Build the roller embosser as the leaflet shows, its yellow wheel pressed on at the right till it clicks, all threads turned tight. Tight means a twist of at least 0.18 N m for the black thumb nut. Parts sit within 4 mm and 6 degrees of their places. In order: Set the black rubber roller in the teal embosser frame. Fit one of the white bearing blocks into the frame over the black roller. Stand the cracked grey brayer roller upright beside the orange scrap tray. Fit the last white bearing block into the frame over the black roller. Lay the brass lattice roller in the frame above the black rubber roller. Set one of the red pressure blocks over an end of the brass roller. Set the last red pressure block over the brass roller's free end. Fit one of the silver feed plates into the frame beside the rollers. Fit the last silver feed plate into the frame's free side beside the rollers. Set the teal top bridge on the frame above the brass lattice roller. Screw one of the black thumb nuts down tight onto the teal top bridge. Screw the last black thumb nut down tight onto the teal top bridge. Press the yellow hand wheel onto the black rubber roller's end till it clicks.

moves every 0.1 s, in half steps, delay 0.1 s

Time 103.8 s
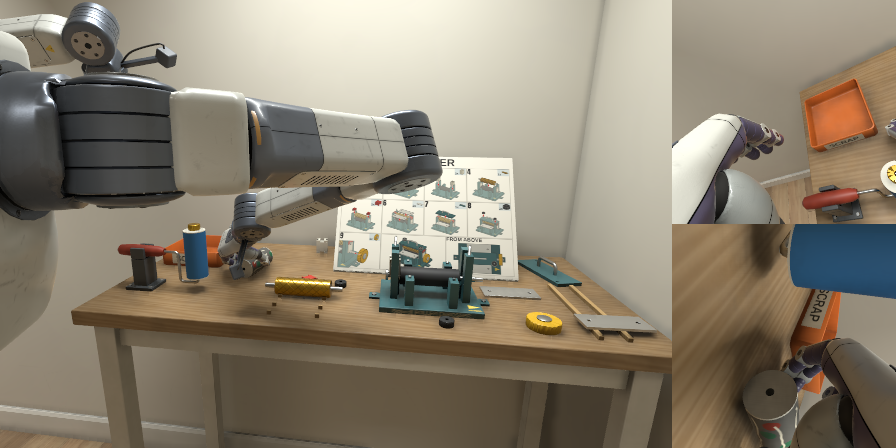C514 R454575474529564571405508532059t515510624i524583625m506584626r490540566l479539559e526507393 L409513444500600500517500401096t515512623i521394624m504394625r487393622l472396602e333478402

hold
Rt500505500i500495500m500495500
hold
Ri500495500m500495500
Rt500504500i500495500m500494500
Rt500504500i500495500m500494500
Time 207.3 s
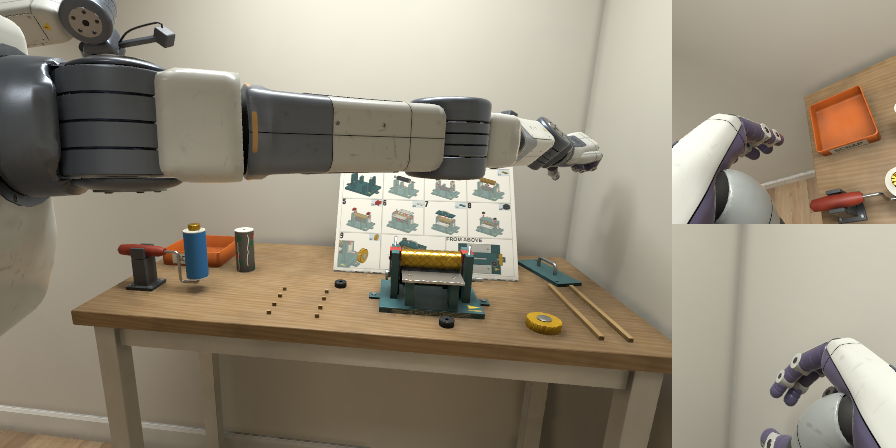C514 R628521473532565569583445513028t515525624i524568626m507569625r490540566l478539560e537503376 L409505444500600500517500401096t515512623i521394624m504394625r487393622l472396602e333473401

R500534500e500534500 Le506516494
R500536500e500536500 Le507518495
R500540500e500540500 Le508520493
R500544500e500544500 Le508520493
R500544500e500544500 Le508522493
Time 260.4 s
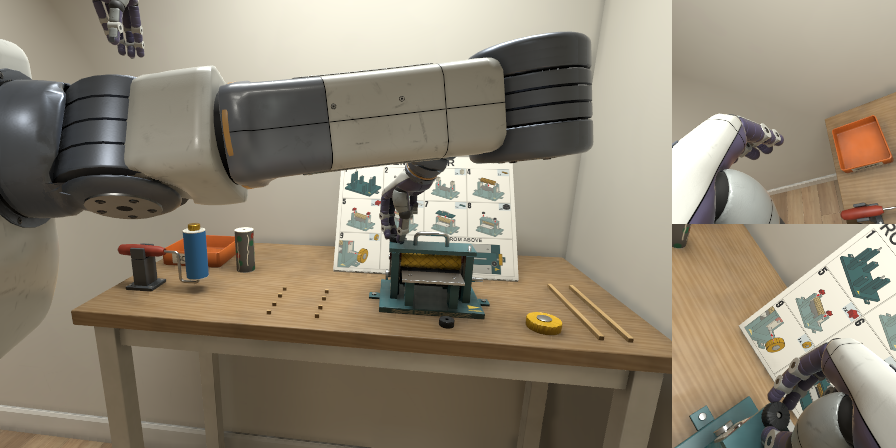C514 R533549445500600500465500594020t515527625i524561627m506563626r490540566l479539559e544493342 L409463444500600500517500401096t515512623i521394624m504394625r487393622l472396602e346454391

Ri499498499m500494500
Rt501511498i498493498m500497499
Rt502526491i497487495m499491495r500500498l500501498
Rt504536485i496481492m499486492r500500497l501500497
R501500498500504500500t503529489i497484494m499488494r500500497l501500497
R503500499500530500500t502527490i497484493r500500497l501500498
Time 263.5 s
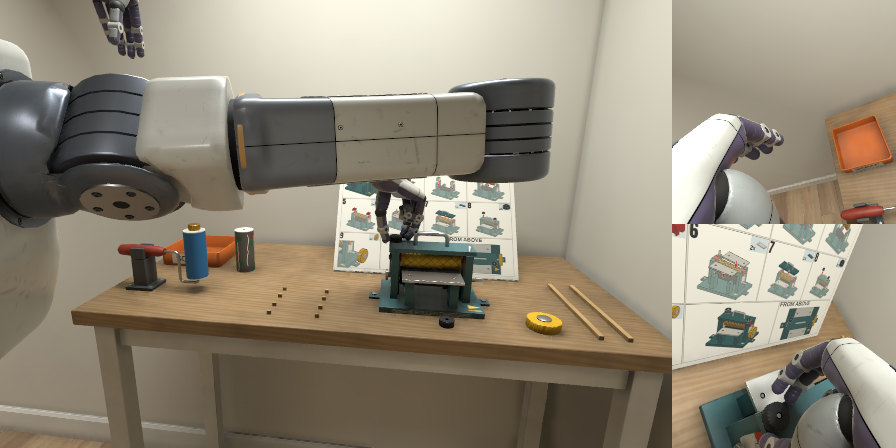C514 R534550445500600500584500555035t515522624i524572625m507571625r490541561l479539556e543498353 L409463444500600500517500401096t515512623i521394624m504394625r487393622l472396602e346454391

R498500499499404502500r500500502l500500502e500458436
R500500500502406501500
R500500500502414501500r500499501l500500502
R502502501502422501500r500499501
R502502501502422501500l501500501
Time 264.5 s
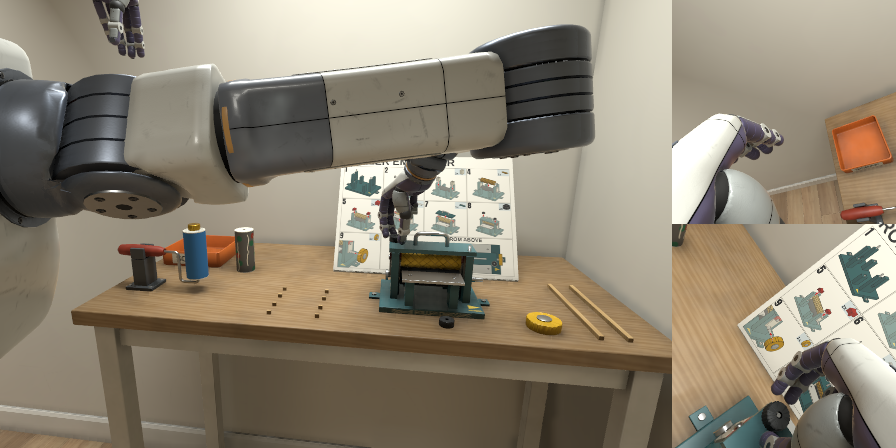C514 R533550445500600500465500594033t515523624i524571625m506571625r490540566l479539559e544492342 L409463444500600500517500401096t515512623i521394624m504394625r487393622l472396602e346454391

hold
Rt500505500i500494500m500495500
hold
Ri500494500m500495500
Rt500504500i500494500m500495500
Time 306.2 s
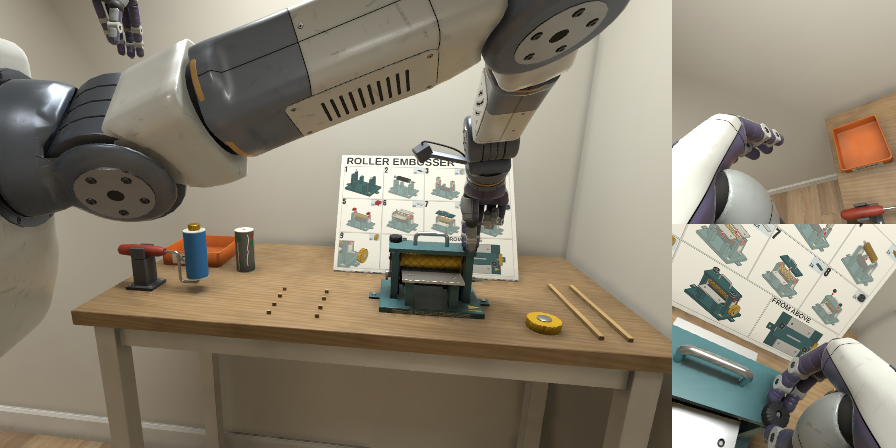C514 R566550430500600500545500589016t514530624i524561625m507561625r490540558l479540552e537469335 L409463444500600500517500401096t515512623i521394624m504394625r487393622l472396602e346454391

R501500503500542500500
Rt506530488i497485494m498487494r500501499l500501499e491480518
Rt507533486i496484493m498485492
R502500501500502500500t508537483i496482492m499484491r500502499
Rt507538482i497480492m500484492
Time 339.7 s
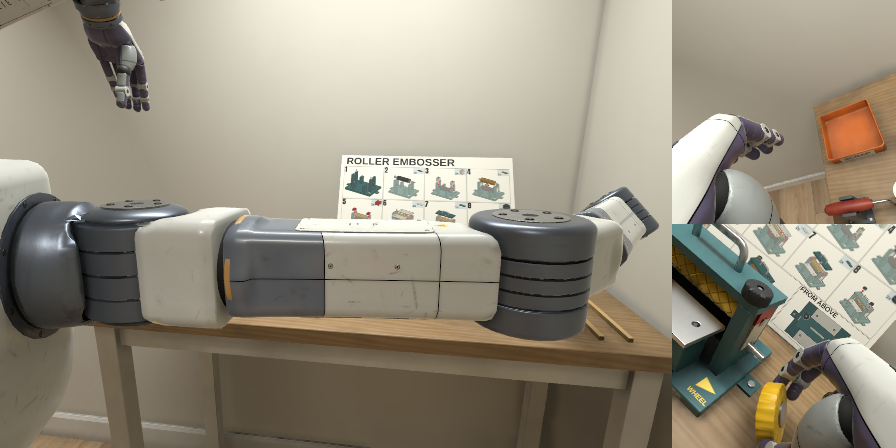C514 R585569424478596519486478596044t514518624i524577625m506575625r490542556l478541551e544527336 L409488444500600500517500401096t515512623i521394624m504394625r487393622l472396602e346479391

R490494527500518555500
R490496527500518555500e496518550 Le500502500
R489498524502518551500e496522541
R492502519501514539500e494522528
R497508510501508523500e496520520
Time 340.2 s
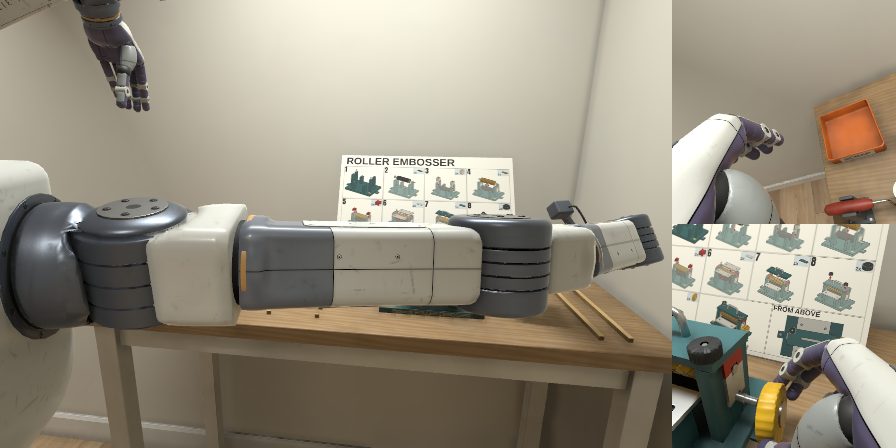C514 R581567432436572527516478596044t514518624i524577625m506575625r490542556l478542551e544532351 L409488444500600500517500401096t515512623i521394624m504394625r487393622l472396602e346479391

R496510507501504514500e497518514
hold
hold
hold
hold
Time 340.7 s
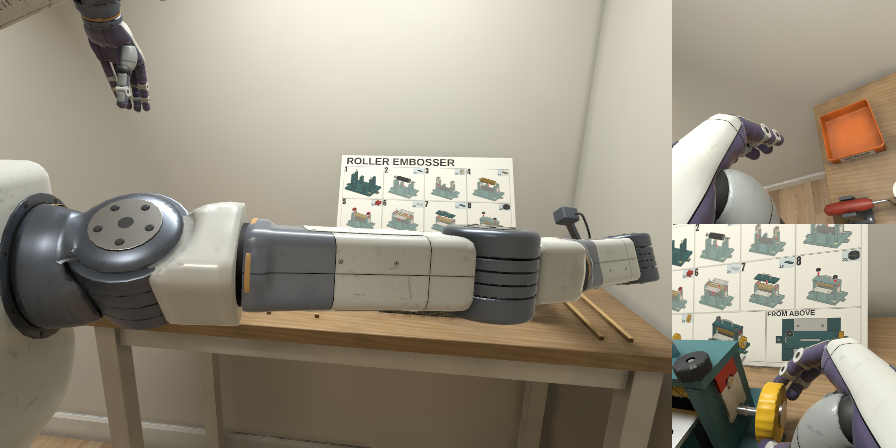C514 R580568433430565529520479596044t514518624i524577625m506575625r490542556l478542551e543534352 L409488444500600500517500401096t515512623i521394624m504394625r487393622l472396602e346479391

R496506500497504496500
R494502499499508490500
R496494498499510488500
R496492498
R496496500
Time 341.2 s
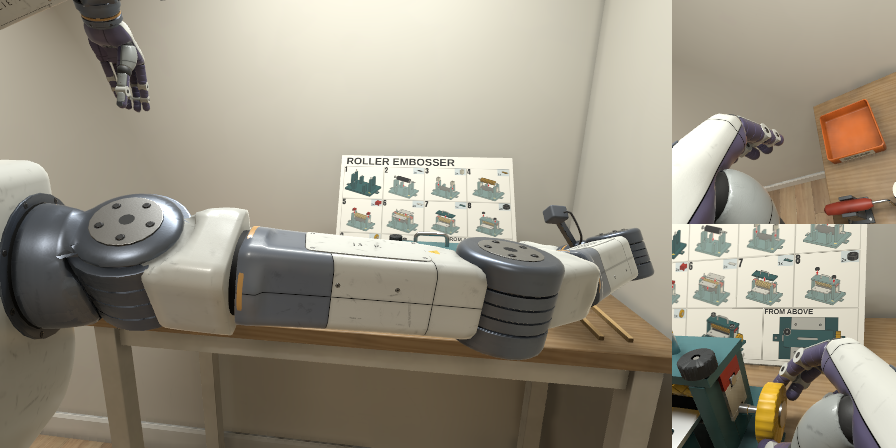C514 R579568433436570532524479595044t514518624i524577625m506575625r490542556l478542551e544537344 L409488444500600500517500401096t515512623i521394624m504394625r487393622l472396602e346479391

R496498503
R497500501t505528493r500501500
R496500498
hold
R498502499
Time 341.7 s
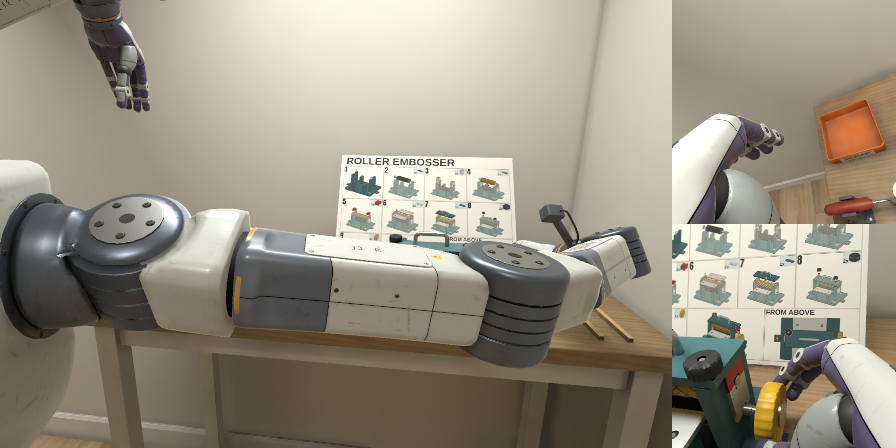C514 R578568433436570532524479595044t516517624i524577625m506575625r490543556l478542551e544538342 L409488444500600500517500401096t515512623i521394624m504394625r487393622l472396602e346479391

R499502502
R499500502
R496498503
R495498502t502529493i497482497m500489497
R494498499
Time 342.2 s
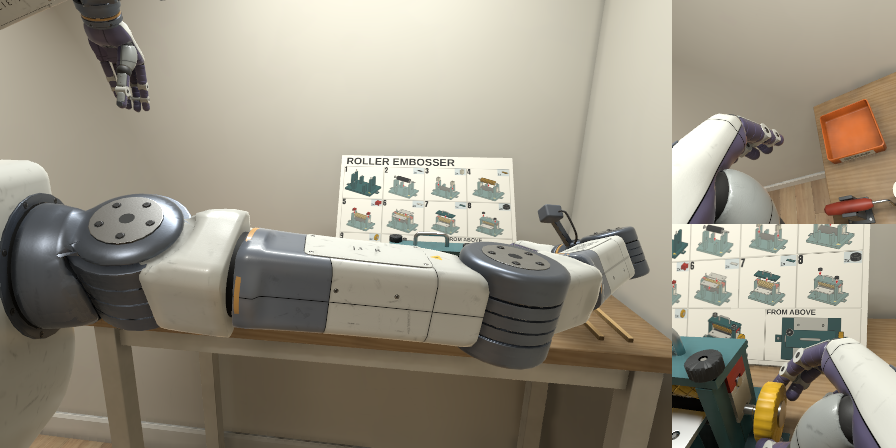C514 R578568433436570532524479595044t516517624i524577626m506575625r490543556l478542551e544538342 L409488444500600500517500401096t515512623i521394624m504394625r487393622l472396602e346479391

R494500499
R496500500
hold
hold
R495500502
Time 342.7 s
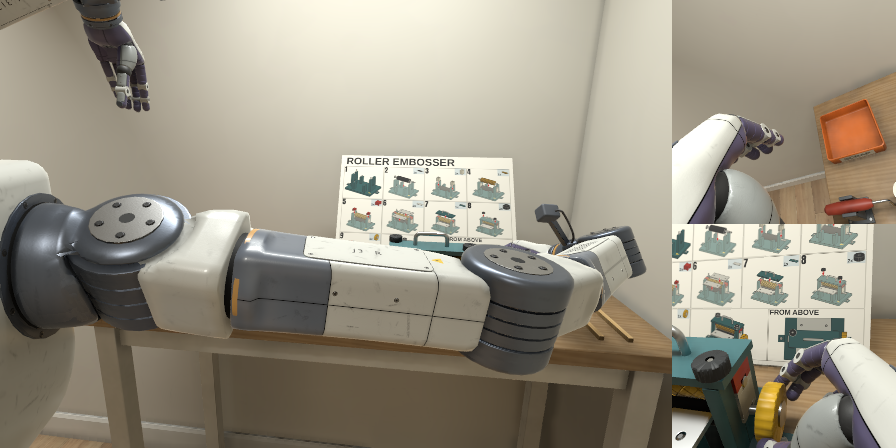C514 R577568433436570532524479595044t515518624i523578626m506575625r490543556l478542551e544538341 L409488444500600500517500401096t515512623i521394624m504394625r487393622l472396602e346479391

R490500501
R488500501
R488500501
R485500503500500500500
R480500503
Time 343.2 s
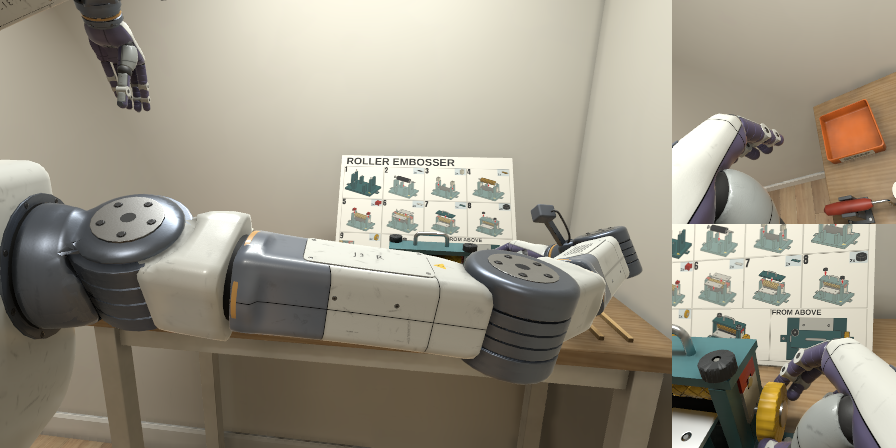C514 R575568433436570533525478594044t514518624i523578626m505576625r490543556l478542551e544539338 L410488444500600500517500401096t515512623i521394624m504394625r487393622l472396602e346479391

R479500505
R478500504t505527493i499481496m501487496
R478500504
R477500506t505527493i499483497m501486496
hold
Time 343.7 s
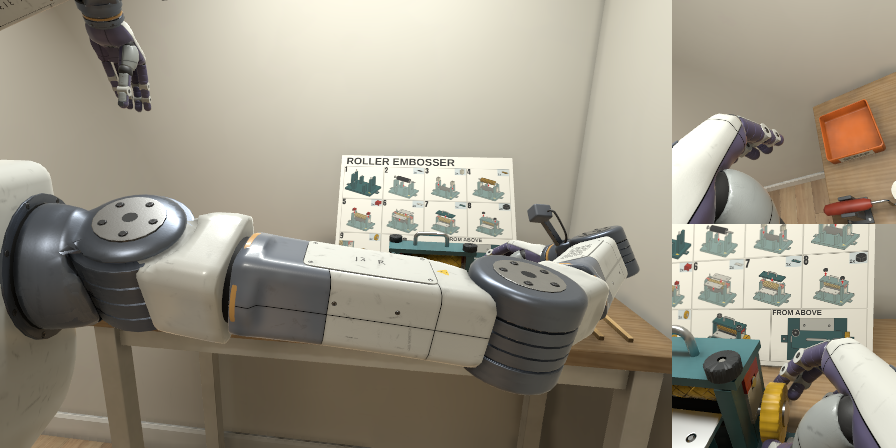C514 R575568433437570534526478594043t511519624i524578626m505576625r490543556l478542551e544540336 L410488444500600500517500401096t515512623i521394624m504394625r487393622l472396602e346479391

hold
hold
R486502504
R494500503
R500500504
R505500503
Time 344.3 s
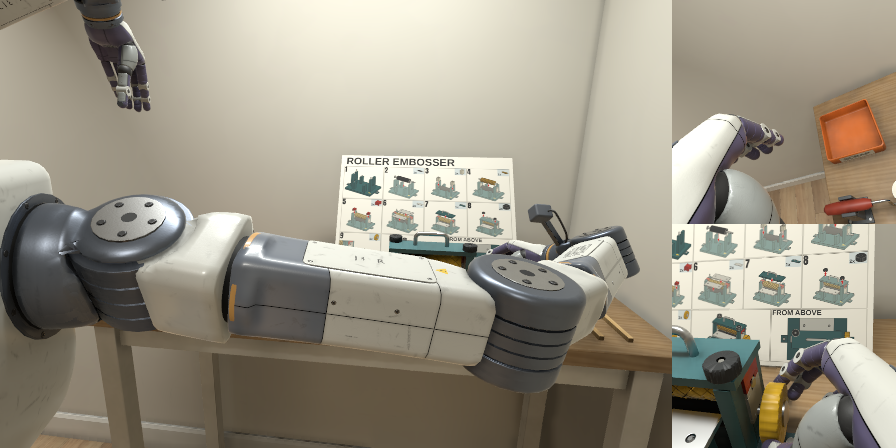C514 R575568433436570533525479594044t511519624i524578626m505576625r490543556l478542551e544539338 L409488444500600500517500401096t515512623i521394624m504394625r487393622l472396602e346479391

R506500501
R509500500
R512500499
Rt501528493i498484497m500488496
R509500500
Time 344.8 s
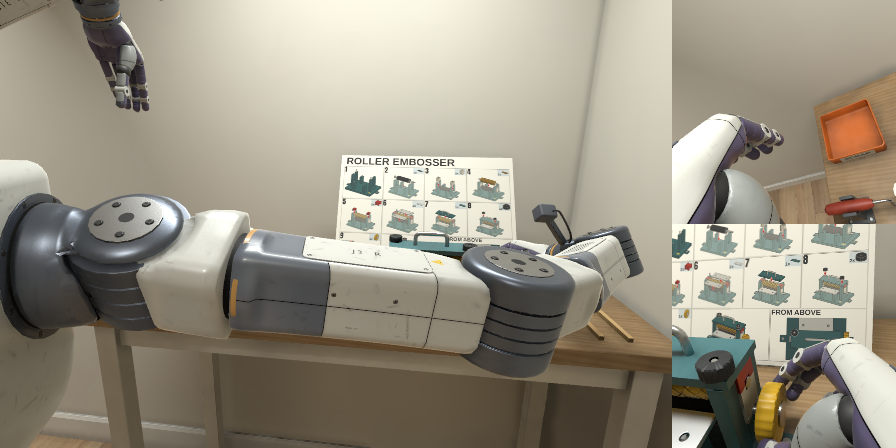C514 R576568433436570532524479595044t515518624i524578626m506575626r490543556l478542551e544539340 L409488444500600500517500401096t515512623i521394624m504394625r487393622l472396602e346479391

hold
Rt499529492
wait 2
R507500499t499515497i499492499m500494498
R504500500t501500500i500499500m501500500
R503500499t500498500i500502500m500502500
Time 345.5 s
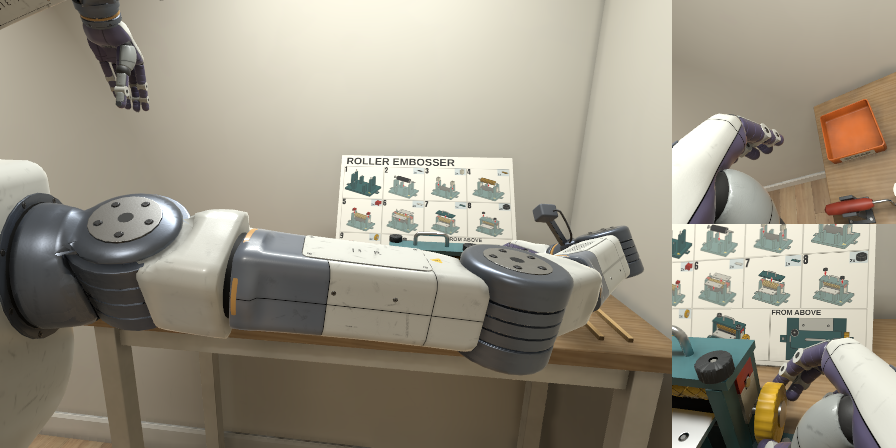C514 R576568433436570532524479595045t514517624i525578626m506575626r490543556l478542551e544538340 L409488444500600500517500401096t515512623i521394624m504394625r487393622l472396602e346479391

R500500500t500496500i500504500m500505500
R498500499t500490500i499510500m500511500r500499502l500499501
Rt500488500i499511500m500511500r500500504l501497503
Rt500493500i499506500r500499503l500499504
Rr500498506l500499503
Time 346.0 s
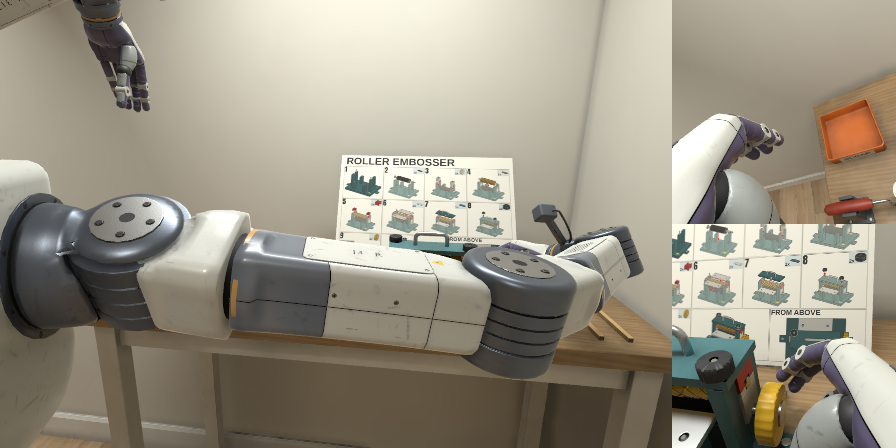C514 R576568433436570532524479595068t515505624i524589626m506586626r490542559l478540553e544539339 L409488444500600500517500401096t515512623i521394624m504394625r487393622l472396602e346479391

Rr500498505l501499505
R500498500r500499505
R500484496r500500502l501500504
R501470489i500499500r500500502
R501462485l500500501
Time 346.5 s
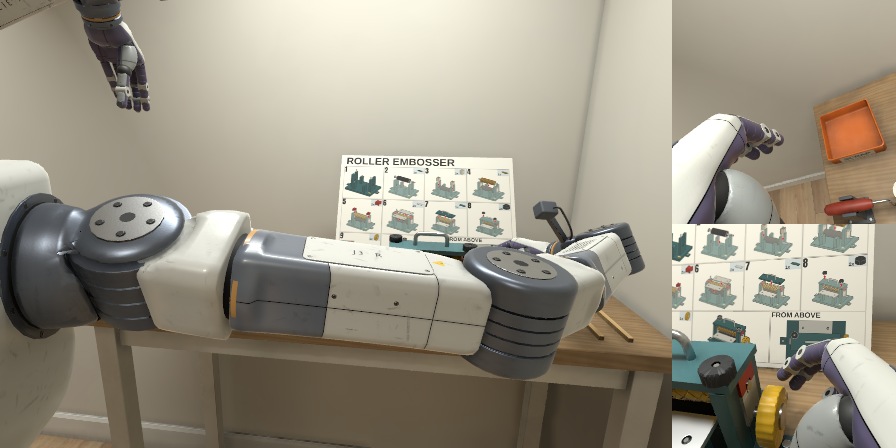C514 R576566433436570532524479595069t515505624i524589626m506588626r490540565l479539559e544538339 L409488444500600500517500401096t515512623i521394624m504394625r487393622l472396602e346479391

R502458483
R500452479
R499446472
R497442467
R496442466
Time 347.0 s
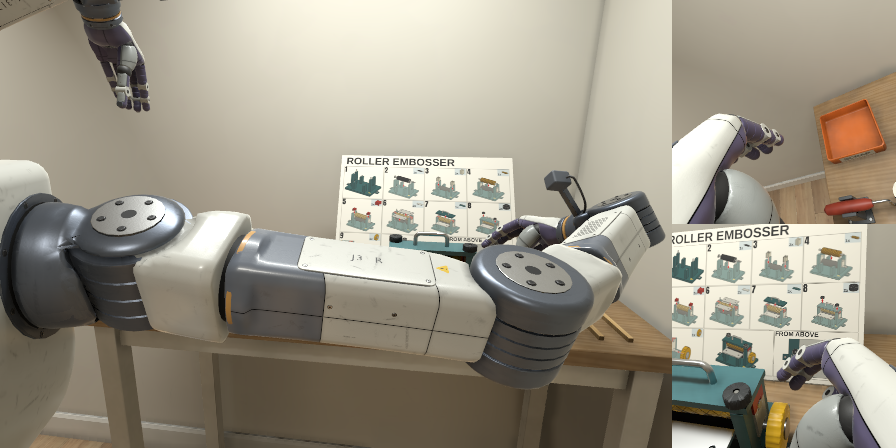C514 R576552426436570532524478595069t515505624i524588626m506588626r490540566l479539560e544537333 L409488444500600500517500401096t515512623i521394624m504394625r487393622l472396602e346479391

R496450470
R495462479e497506489
R499480490e497506496
hold
R500500500
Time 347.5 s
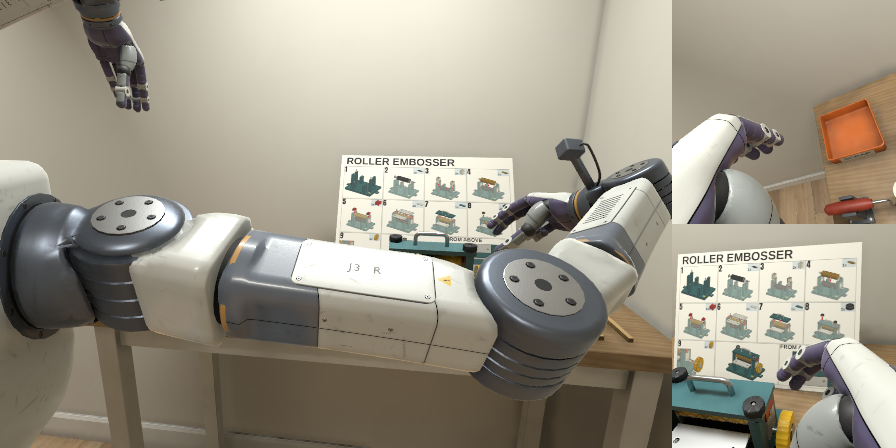C514 R575544421436570532524479595069t515505624i524588626m506588626r490540566l479539560e543537331 L409488444500600500517500401096t515512623i521394624m504394625r487393622l472396602e346479391

hold
hold
hold
hold
hold
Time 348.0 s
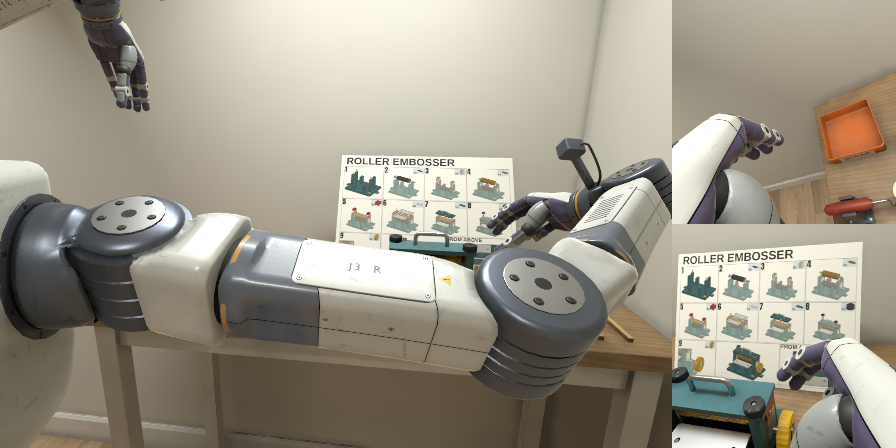C514 R575544421436570532524479595069t515505624i524588626m506588626r490540566l479539560e543537331 L409488444500600500517500401096t515512623i521394624m504394625r487393622l472396602e346479391

hold
hold
hold
hold
hold
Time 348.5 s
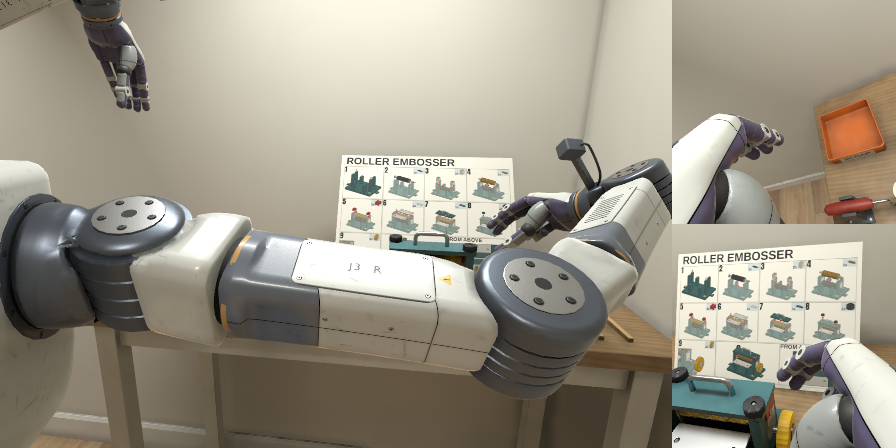C514 R575544421436570532524479595069t515505624i524588626m506588626r490540566l479539560e543537331 L409488444500600500517500401096t515512623i521394624m504394625r487393622l472396602e346479391

done
